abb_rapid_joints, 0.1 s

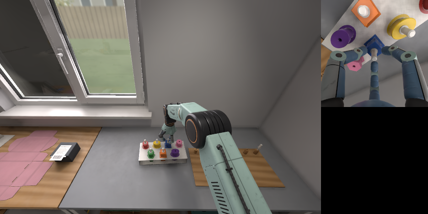R joints -16 54 65 0 56 -9, 609 180 126, -1 2 -100, 91 42 0, 35, tips 0 -26 146, 22 13 147, -22 13 146. Torso joints 310. Base. Camera 57 213 799, 81 3 -58, 4 -100 0
MoveAbsJ [-15.8,54.1,64.9,-0.2,56.4,-8.7], vmax, fine, tool0;
g_MoveTo 34.8;
Set_thumb [0.0,-25.7,146.5];
Set_index [22.0,12.7,146.9];
Set_middle [-21.8,12.5,146.3];
Set_torso [310.3];
Set_base [0.0,0.0,0.0];

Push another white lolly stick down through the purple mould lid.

MoveAbsJ [-15.8,53.6,64.9,-0.2,56.9,-8.7], vmax, fine, tool0;
g_MoveTo 35.6;
Set_thumb [0.0,-25.5,146.2];
Set_index [22.8,13.2,146.7];
Set_middle [-22.0,13.0,146.5];
Set_base [0.1,0.0,0.0];
